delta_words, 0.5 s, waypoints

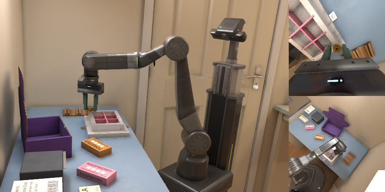R -219 420 1269, 0 100 0, -98 0 21, 36. Base. Camera 487, 2 26 96, 100 -7 0

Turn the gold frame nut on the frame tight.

R right 0 ccw 63 B500500500
